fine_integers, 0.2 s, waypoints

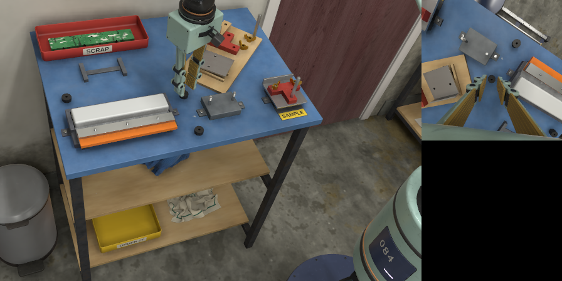R 475 -614 936, 0 0 -100, 92 39 0, 34. Camera 911 261 1869, -35 -54 -76, -91 37 15
47539,-61356,93578,-17300,-26196,36,3407

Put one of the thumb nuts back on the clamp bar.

47609,-61427,92179,-17307,-26191,33,3400
